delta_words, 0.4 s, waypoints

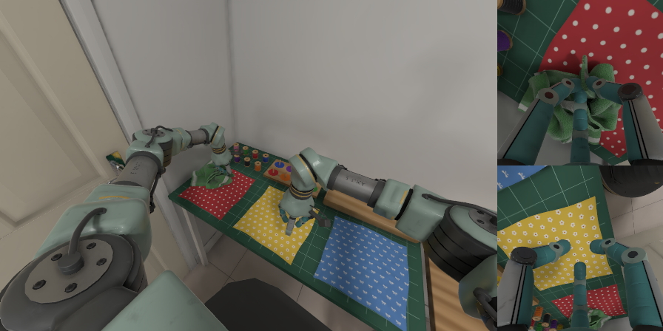R 135 521 339, -2 100 -1, -99 -2 -10, 30, tips 0 -23 147, 20 12 147, -20 11 147. L -110 601 689, 10 98 18, 56 10 -82, 2, tips 0 17 147, 6 -1 149, -4 -2 149. Base. Head 37 39. Camera 1440, 0 63 77, 100 0 0

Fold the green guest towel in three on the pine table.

R right 0 close 1i500500501m500500500 L left 3 up 27 tipaway 0 open 16t500482491i473514479m527515479 B500500500 E500500
